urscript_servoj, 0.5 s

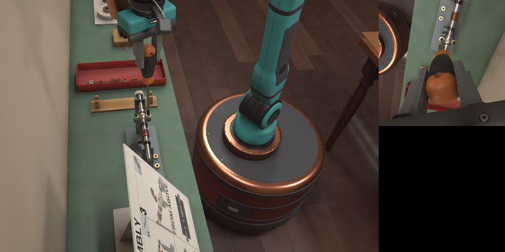R joints -22 1 75 0 104 95, 601 221 1177, -1 0 -100, 95 30 -1, 31. Camera 783 827 1684, -29 -59 -75, -93 36 8
servoj([-0.3865, 0.0230, 1.3155, 0.0053, 1.8065, 1.6520])
rq_move(183)

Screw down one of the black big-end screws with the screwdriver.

servoj([-0.3859, 0.0163, 1.3160, 0.0022, 1.8091, 0.6278])
rq_move(255)
